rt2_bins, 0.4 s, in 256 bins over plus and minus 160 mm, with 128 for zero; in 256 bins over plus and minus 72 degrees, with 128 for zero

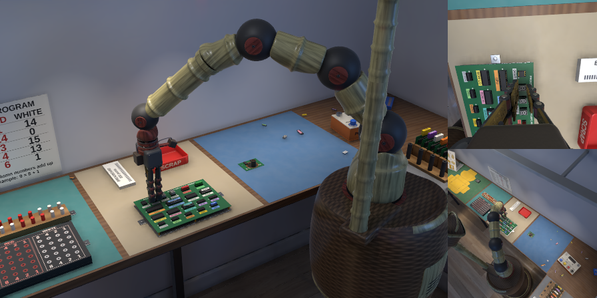R 613 366 45, -1 0 -100, 96 -27 -1, 18. Base. Camera -520 1213 990, 60 -63 -49, -73 -69 -1

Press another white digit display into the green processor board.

0 128 128 128 128 128 128 192 128 128 128
